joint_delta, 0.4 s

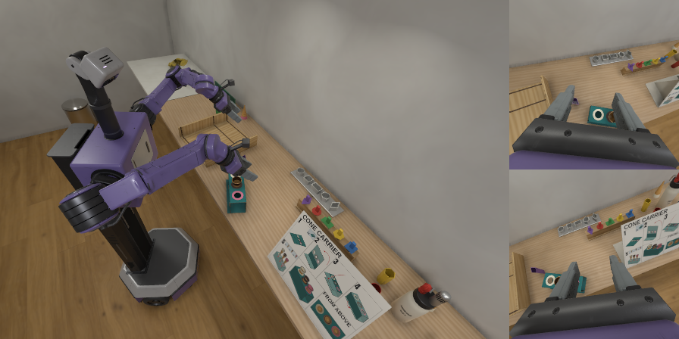R joints 155 42 46 110 -59 -56 -122, 566 -148 438, 66 21 -72, 29 -96 -1, 56. L joints 124 62 87 121 47 102 31, 523 228 435, 69 5 -72, 7 -100 0, 70. Torso joints 786. Base. Camera 502 -755 1065, 9 70 -71, 100 -6 7

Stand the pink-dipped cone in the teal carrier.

R501499500501500500501500 L501502500501501501498500 B450495625
